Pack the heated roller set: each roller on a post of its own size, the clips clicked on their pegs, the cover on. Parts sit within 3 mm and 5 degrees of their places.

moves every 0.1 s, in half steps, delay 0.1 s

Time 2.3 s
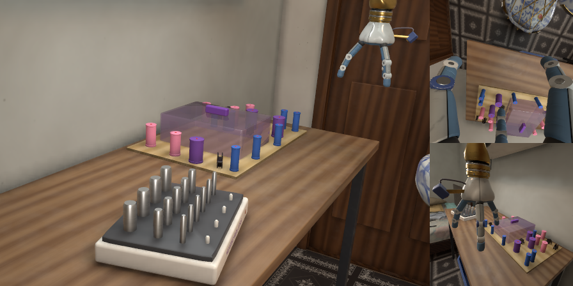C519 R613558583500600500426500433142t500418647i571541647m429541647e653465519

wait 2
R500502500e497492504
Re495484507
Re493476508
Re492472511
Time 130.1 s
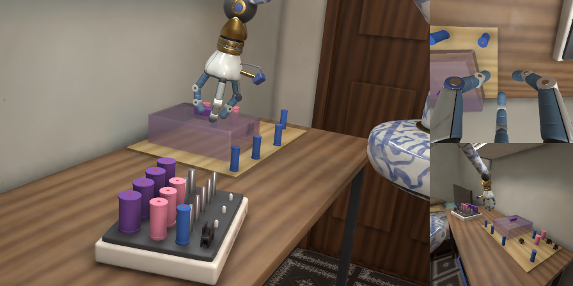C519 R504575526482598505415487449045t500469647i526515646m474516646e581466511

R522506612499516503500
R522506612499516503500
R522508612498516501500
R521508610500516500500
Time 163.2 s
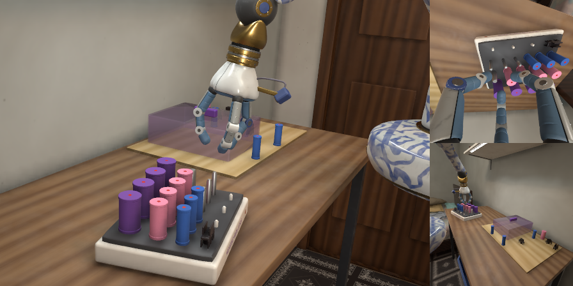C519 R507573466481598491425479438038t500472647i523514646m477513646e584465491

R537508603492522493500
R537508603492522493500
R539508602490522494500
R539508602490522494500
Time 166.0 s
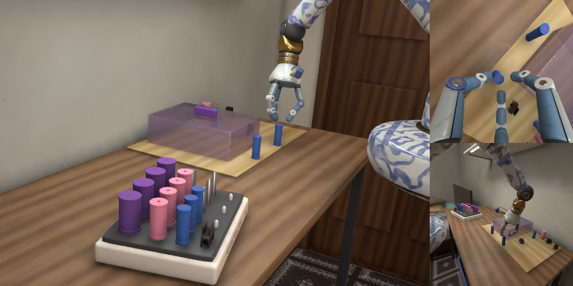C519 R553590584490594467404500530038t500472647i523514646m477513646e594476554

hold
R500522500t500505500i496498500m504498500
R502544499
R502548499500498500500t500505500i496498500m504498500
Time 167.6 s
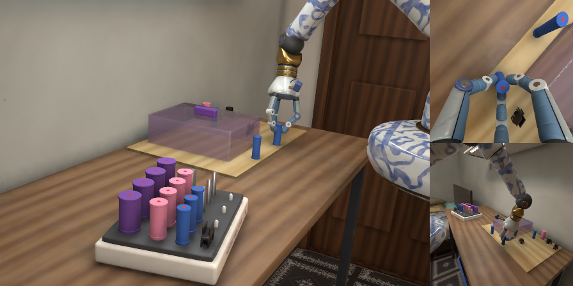C519 R553599584490594467404500529017t500484646i515509646m486509646e592482557

R492448477
R487434464
R478432441
R469440421502500499500t500509496i491493496m509493495e500450436
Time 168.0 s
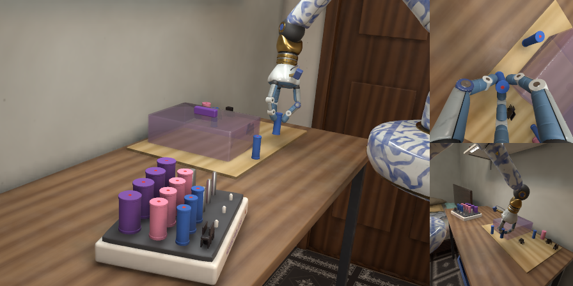C519 R551590579490594468404500529018t500483646i515509646m486509646e594475552

R463454406t500510495i490492495m511493494e497456433
R460466401i489492494m511492493e498466439
R462478400e497474446
R460484396t500511495m512492493
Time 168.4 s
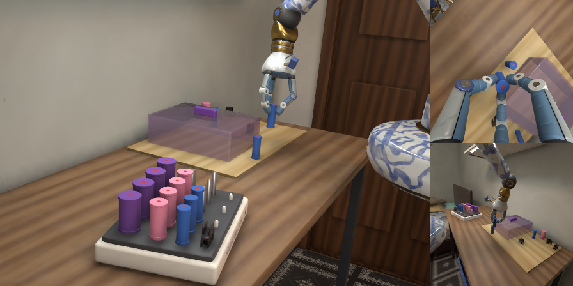C519 R543579559490595469404500529017t500484646i515509646m486508646e594465539

R459488395
R460490396500500500500m511492494
R460490396i489492494
R459490395
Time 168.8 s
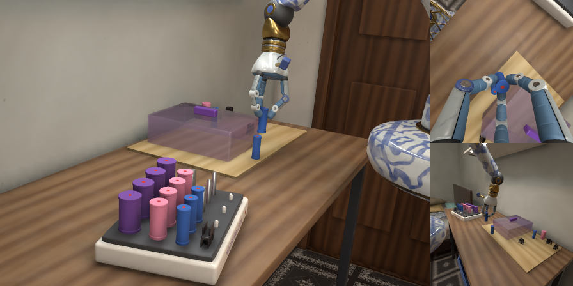C519 R535577537491595469404500529017t500484646i515509646m486508646e593462529

R458490397
R460490396500500500500
R460488396
R460488396
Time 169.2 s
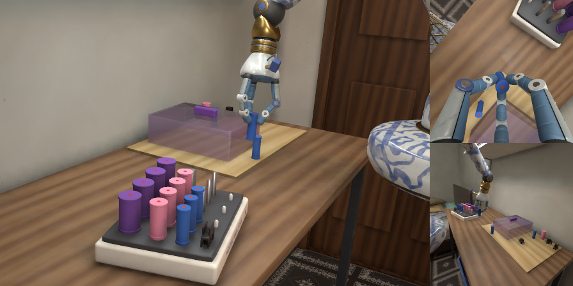C519 R526575516491595470404500529017t500484646i515509646m486508646e591460519

R460490396
R460490396501500502500
R460490396
R460490396
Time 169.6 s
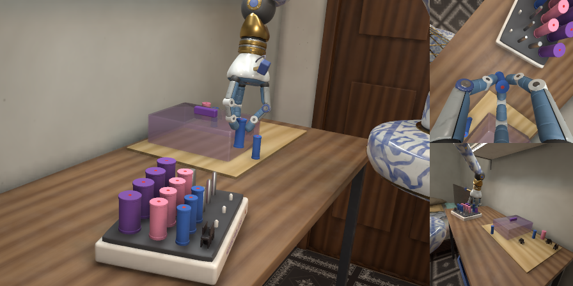C519 R517573494491595471404500529017t500484646i515509646m486508646e587461510

R460490396500500500500
R460492396
R460494396
R460498396e476528442
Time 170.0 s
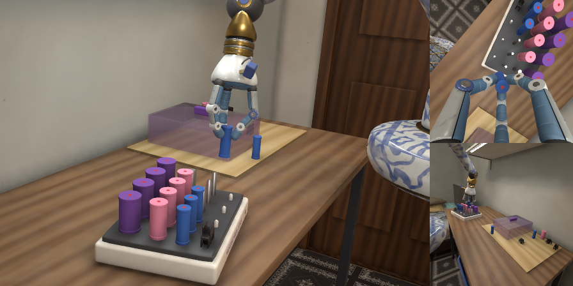C519 R509571472491595471404500529017t500484646i515509646m486508646e582465500

R464502403501500502500e477532444
R468508415m510491494e478532453
R476510438
R484510459
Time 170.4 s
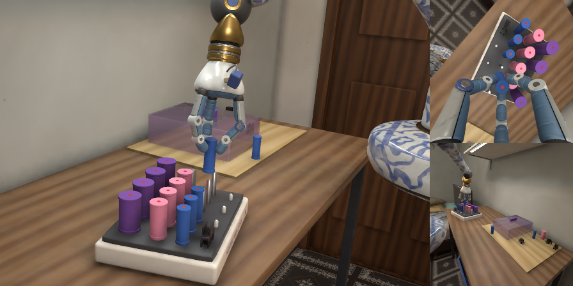C519 R502572455491596472404500529017t500484646i515509646m486508646e577472489

R493506479
hold
hold
hold
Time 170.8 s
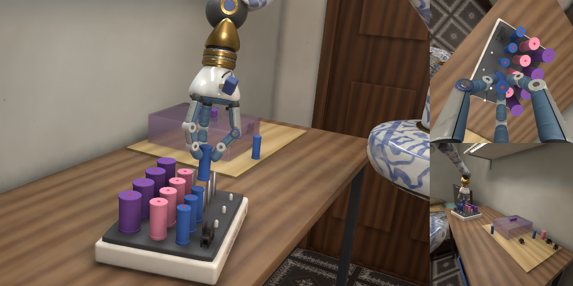C519 R500573449491595472404500529017t500483646i514509646m486508646e575475486

hold
R499506503505500497500
R499516503509500495500
R500524500507500496500i490491494
R500526500
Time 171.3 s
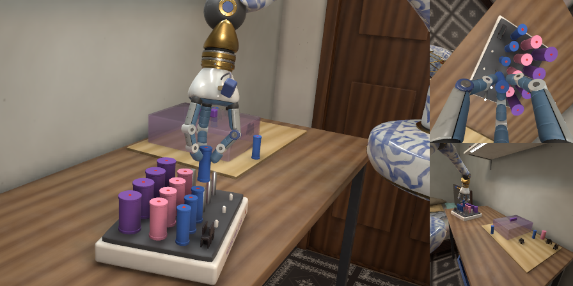C519 R500575450493596475404501529017t500483646i514509646m486508646e574476485

R501532502
R500540500
R500544500
R500544500
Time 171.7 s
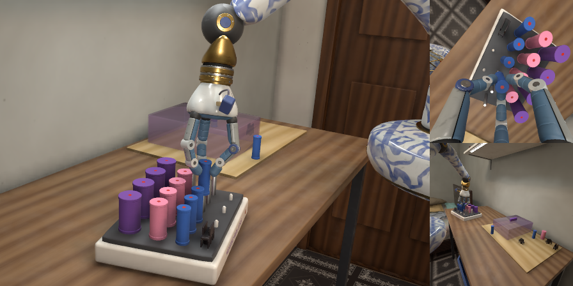C519 R500582450493597476404501529017t500483646i515508646m486508646e572479484

R500536500
R500524500
R500512500
hold
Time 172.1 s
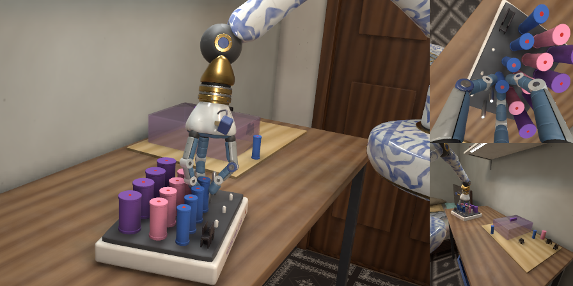C519 R500590450493597476404501529017t500483646i515508646m486508646e570483483

hold
R500500500t500506497i495496497m505495497
Rt500501500i499500500m501500500
R500498500t500499500i501500500m499500500
Rt500498500i501501500m499501500
R500496500t500498500i502501500m498501500
R500494500t500498500i502501500m498501500
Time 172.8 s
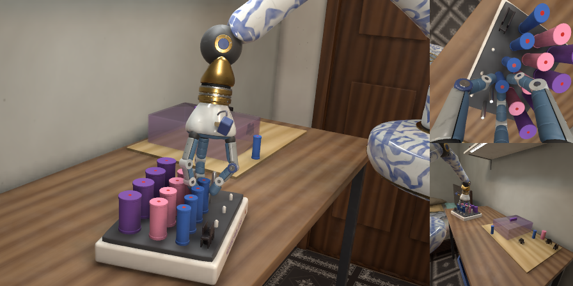C519 R500590450493597476404501529021t500481647i516510646m484509646e569483483

R501484502t500492500i508504500m493504500
R501472502i506503500m493504500
R503456505500502500500i505503500
R506444510499506498500
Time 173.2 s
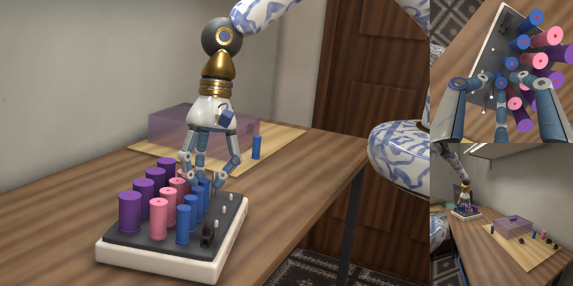C519 R500585450493597476404500529035t500474647i522513646m479512646e571481484

R511442533497506499500
R520448555497506499500
R526464579497506499500i501500500
R530480593496506497500
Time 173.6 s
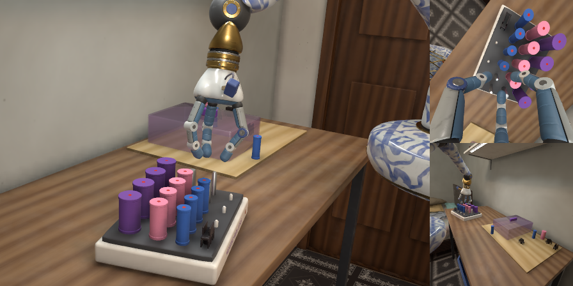C519 R502575456492596475406501533038t500473647i523514646m477513646e576473488

R532496601498506497500
R534504605498506497500
R536510604499506498500
R535512602497506499500
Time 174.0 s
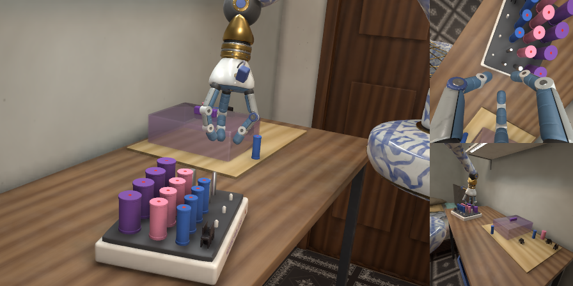C519 R510574479491596473407503538038t500473647i524514646m477513646e581466499

R533512603496506497500
R533512603498506497500
R535512602499506498500
R535512602499506498500
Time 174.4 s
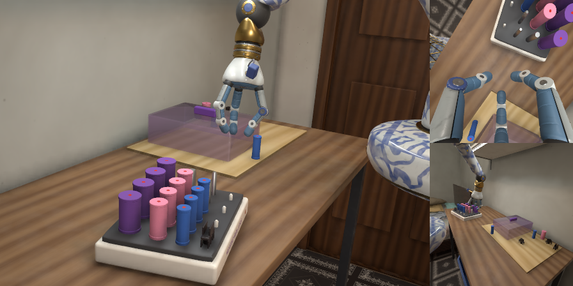C519 R517576500491595471409504542038t500473647i524514646m477513646e584464510

R533510603499506498500e508500539
R533512603498506497500
R533514603496506497500
R535518602497506499500
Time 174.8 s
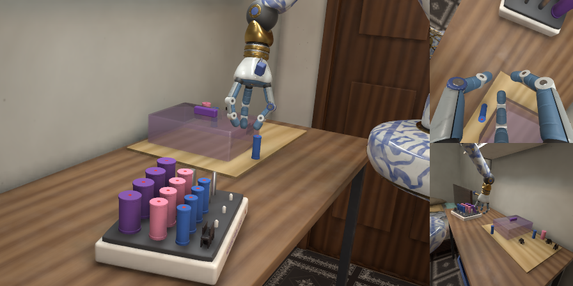C519 R524579521491595470411506546038t500473647i524514646m477513646e586463519

R535522602499506498500
R533526599499506498500
R528532590499506498500
R525536578497506499500
